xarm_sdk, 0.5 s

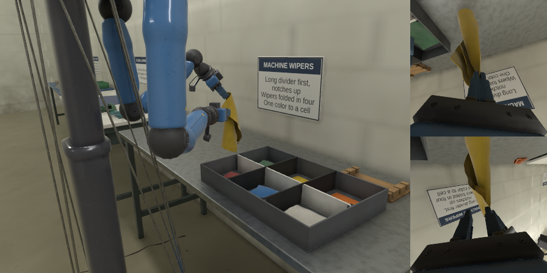R 436 84 251, 82 56 -13, -56 83 -1, 30. L 512 182 304, 67 0 -74, 35 88 31, 2. Base. Camera -247 -909 512, 49 82 -29, 85 -52 -5
right.set_servo_cartesian([436.4, 83.5, 250.9, -176.5, 82.5, -142.4])
right.set_gripper_position(271)
left.set_servo_cartesian([511.9, 181.6, 304.3, 157.1, 36.3, 144.5])
left.set_gripper_position(22)
base.move(0.0, 0.0, 0.0)

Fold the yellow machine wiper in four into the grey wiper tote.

right.set_servo_cartesian([435.9, 112.6, 260.1, -178.8, 86.4, -152.0])
left.set_servo_cartesian([512.0, 181.7, 304.2, 157.1, 36.3, 144.6])
left.set_gripper_position(7)
